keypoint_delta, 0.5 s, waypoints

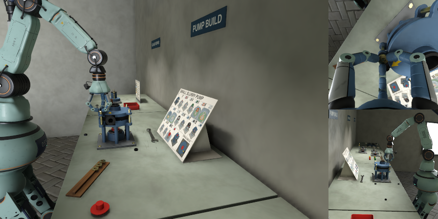R -302 226 963, 0 100 1, 85 -1 52, 19, tips 0 -18 132, 17 7 134, -15 6 132. Base. Camera 1258, 0 22 98, 100 -1 0

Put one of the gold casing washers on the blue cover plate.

R500502502514500507489500491t500508495i488494491m509495494 B500500500
